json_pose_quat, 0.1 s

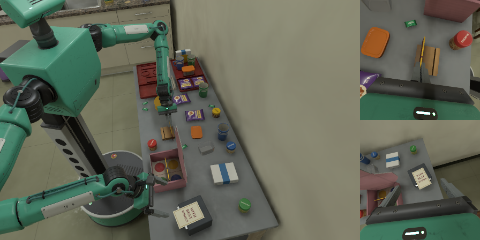R 608 -384 263, 61 19 -77, 30 -95 0, 110. L 474 148 50, 22 -48 -85, -91 -40 0, 2. Base. Camera 778 -699 1045, -19 66 -73, 97 22 -5
{"right": {"position": [0.608, -0.384, 0.263], "rotation": [0.051, -0.928, -0.146, -0.339], "gripper": 0.110}, "left": {"position": [0.474, 0.148, 0.050], "rotation": [0.148, 0.806, -0.525, 0.231], "gripper": 0.002}, "base": [0.000, 0.000, 0.000]}

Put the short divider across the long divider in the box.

{"left": {"position": [0.474, 0.148, 0.058], "gripper": 0.000}}
